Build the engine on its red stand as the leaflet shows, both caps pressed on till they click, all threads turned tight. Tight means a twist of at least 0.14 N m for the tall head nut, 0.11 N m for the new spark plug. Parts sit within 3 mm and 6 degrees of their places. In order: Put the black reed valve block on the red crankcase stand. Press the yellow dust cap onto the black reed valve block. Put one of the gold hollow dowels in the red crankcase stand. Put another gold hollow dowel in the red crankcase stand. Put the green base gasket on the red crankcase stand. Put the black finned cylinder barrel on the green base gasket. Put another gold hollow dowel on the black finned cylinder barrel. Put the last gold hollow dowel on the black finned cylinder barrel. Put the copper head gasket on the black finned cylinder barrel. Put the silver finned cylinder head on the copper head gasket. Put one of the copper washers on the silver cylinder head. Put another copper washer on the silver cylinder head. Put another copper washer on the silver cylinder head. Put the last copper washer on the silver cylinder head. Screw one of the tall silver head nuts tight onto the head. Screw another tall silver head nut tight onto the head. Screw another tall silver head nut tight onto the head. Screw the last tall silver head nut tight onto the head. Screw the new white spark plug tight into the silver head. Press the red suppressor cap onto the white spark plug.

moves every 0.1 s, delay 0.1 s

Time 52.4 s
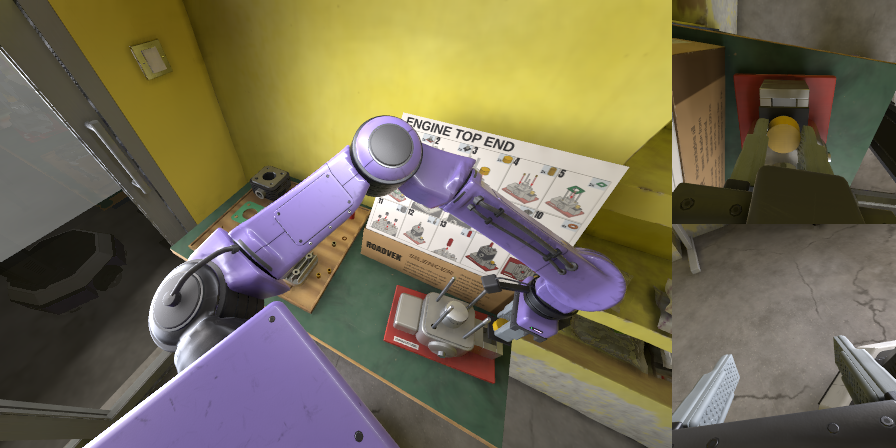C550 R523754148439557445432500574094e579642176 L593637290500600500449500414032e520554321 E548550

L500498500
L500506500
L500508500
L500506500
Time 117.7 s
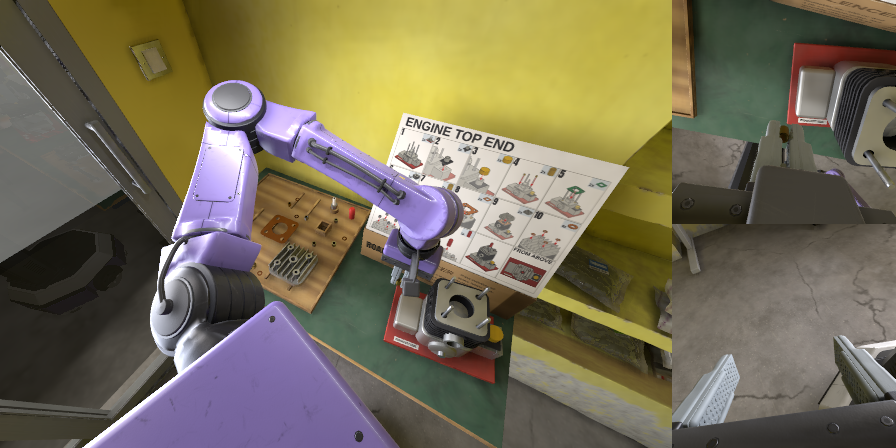C550 R523755148439557445432500574094e578642176 L541623309499600501589501454010e465552346 E548550

L552455460e556470475
L543465467e544478477
L529485478499501499500
L517503488
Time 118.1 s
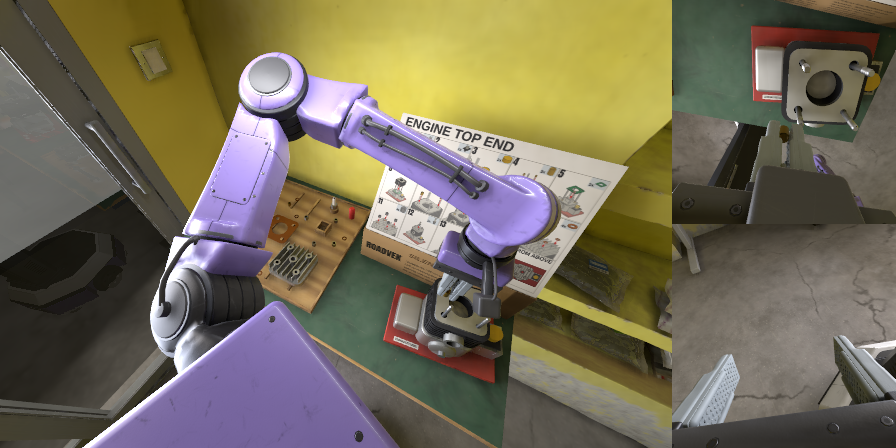C550 R523755149439557445432500574094e578642176 L557610297499600501588501452010e484542339 E548550

L508511495
hold
L501503500
hold
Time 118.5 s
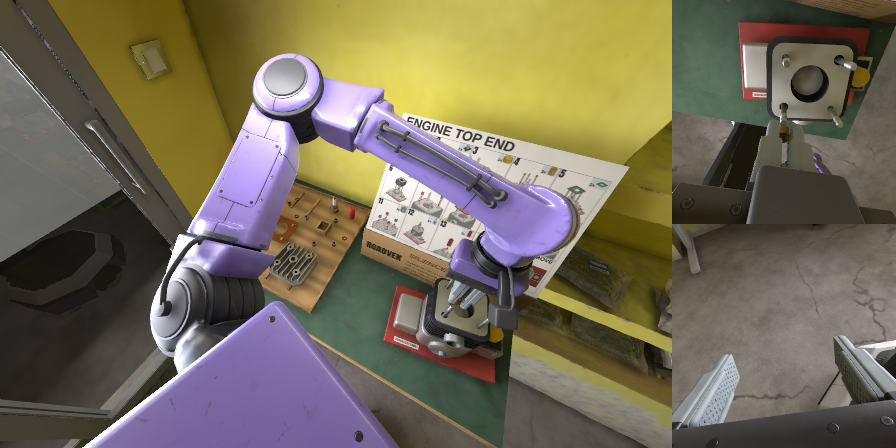C550 R523754148439557445432500574094e579642176 L560612294500600500588500452010e489541336 E548550

hold
L499507499501500500500
L499515499
L499518498
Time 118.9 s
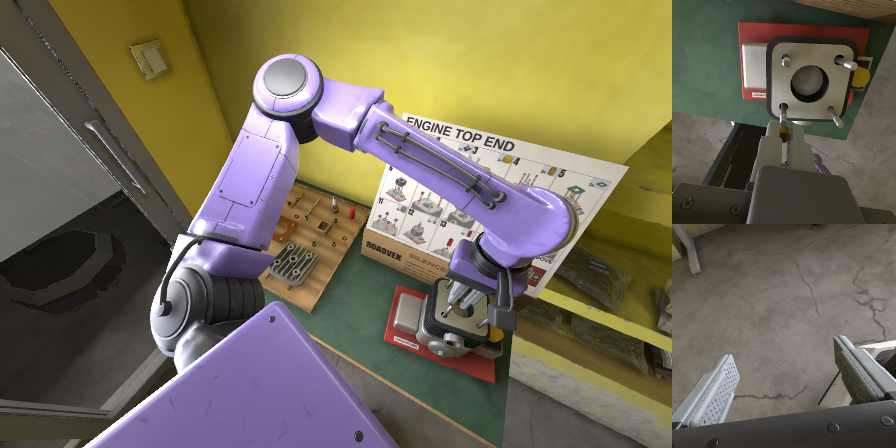C550 R523754148439557445432500574094e579642176 L560613294500600500588500452010e489542337 E548550

L500515499e504508503
L500509500
hold
hold
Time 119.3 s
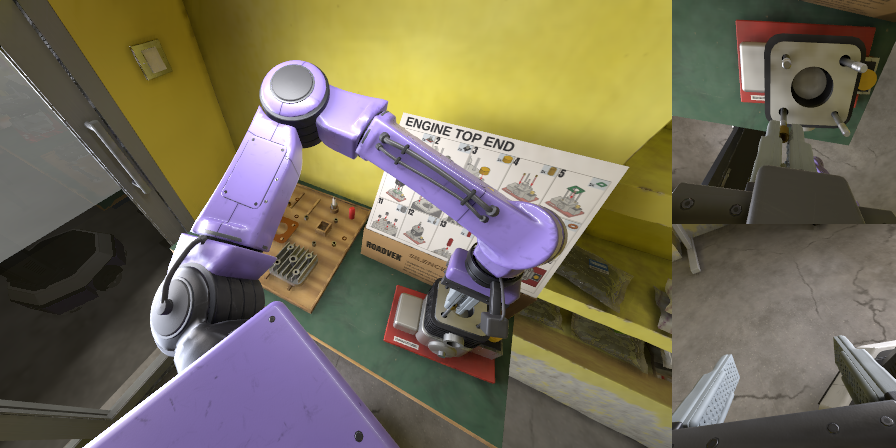C550 R523754148439557445432500574094e579642176 L560617294500600501588500452010e491543337 E548550

hold
hold
L500509500
L500518500
L499528500
